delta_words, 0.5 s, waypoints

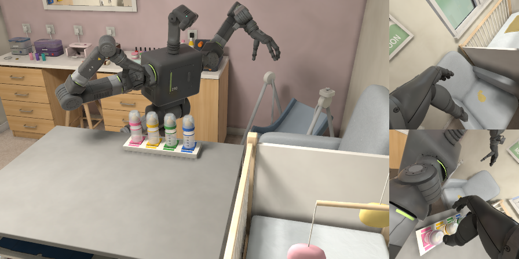R -272 558 1458, 0 100 0, 88 0 47, 73, tips 15 3 124, 24 91 125, 6 91 125, -10 41 64, -21 39 59. L 328 501 1649, 14 98 -11, -77 18 62, 96, tips 15 12 123, 21 -106 124, 4 -106 125, -13 -107 122, -28 -104 102. Base. Camera 848, -1 47 88, 100 2 0

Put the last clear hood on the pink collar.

R right 1 up 3 away 1 tipaway 0 close 1t500500500i500500500m500501500r500499502l500500500 L right 0 B500500500
